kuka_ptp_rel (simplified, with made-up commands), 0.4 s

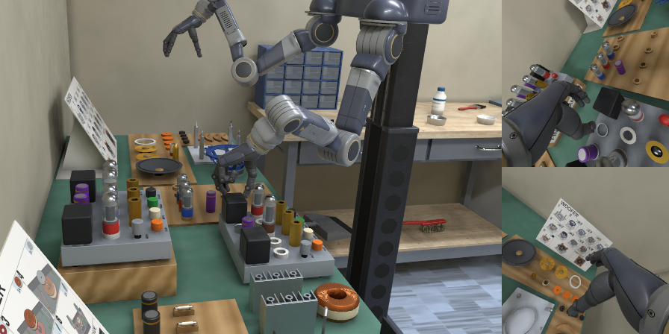R joints 11 63 23 89 -4 -115 -32, 541 -376 375, 0 0 -100, 100 0 0, 96, tips 15 -12 123, 21 106 124, 4 106 125, -13 107 122, -28 104 102. L joints 33 32 4 80 33 -97 -64, 502 368 139, 0 0 -100, -81 59 1, 38, tips 15 -20 124, 24 -73 125, 6 -74 125, -10 -41 66, -22 -39 59. Torso joints 694. Base. Camera 774 1481 595, -25 -91 -33, -97 25 6

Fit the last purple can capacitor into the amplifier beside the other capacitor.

L: PTP_REL {A1 -8.63, A2 -3.82, A3 -3.71, A4 4.59, A5 0.31, A6 2.74, A7 5.32}
L: GRIP(39.1)
